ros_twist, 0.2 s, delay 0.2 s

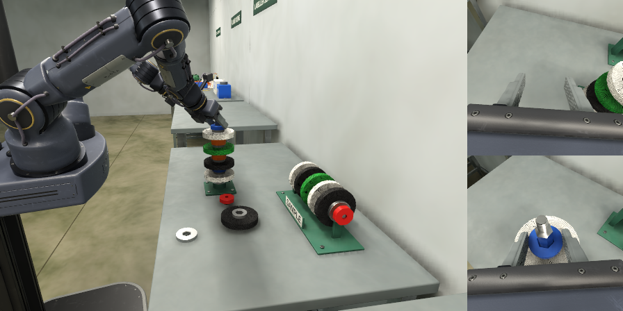R 540 7 245, 63 41 -66, 55 -84 0, 49. L 506 199 266, 76 -1 -65, -1 -100 0, 59. Base. Camera 247 -937 467, 33 89 -32, 94 -35 0

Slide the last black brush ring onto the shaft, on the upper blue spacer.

right_twist: {linear: {x: 0.000, y: 0.000, z: 0.000}, angular: {x: 0.00, y: 0.00, z: 0.00}}
right_gripper: {position: 0.070}
left_twist: {linear: {x: 0.000, y: 0.000, z: 0.000}, angular: {x: 0.00, y: 0.00, z: 0.00}}
left_gripper: {position: 0.058}
cmd_vel: {linear: {x: 0.000, y: 0.000}, angular: {z: 0.00}}
